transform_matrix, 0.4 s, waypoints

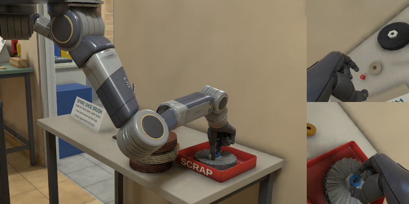R 530 -294 45, 0 0 -100, 93 37 0, 14, tips 15 27 123, 16 69 125, 7 43 72, -10 40 64, -22 40 58. L 499 304 141, 0 0 -100, -100 1 0, 31, tips 15 -15 124, 15 -78 125, 6 -43 74, -10 -40 66, -21 -39 59. Base. Camera -326 -976 473, 63 74 -23, 76 -64 2
right matrix: -0.368 0.930 0.003 0.530 0.930 0.368 0.000 -0.294 -0.001 0.003 -1.000 0.045; gripper: 0.014; thumb: 0.015 0.027 0.123; index: 0.016 0.069 0.125; middle: 0.007 0.043 0.072; ring: -0.010 0.040 0.064; little: -0.022 0.040 0.058
left matrix: -0.005 -1.000 -0.001 0.499 -1.000 0.005 -0.005 0.304 0.005 0.000 -1.000 0.141; gripper: 0.031; thumb: 0.015 -0.015 0.124; index: 0.015 -0.078 0.125; middle: 0.006 -0.043 0.074; ring: -0.010 -0.040 0.066; little: -0.021 -0.039 0.059
base: 0.000 0.000 0.000

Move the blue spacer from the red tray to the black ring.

right matrix: -0.368 0.930 0.002 0.530 0.930 0.368 0.001 -0.294 0.000 0.002 -1.000 0.063; gripper: 0.000; thumb: 0.015 0.035 0.122; index: 0.016 0.061 0.124; middle: 0.007 0.043 0.068; ring: -0.010 0.040 0.060; little: -0.021 0.039 0.054
left matrix: -0.005 -1.000 0.000 0.499 -1.000 0.005 -0.005 0.304 0.005 0.000 -1.000 0.141; ring: -0.010 -0.041 0.066
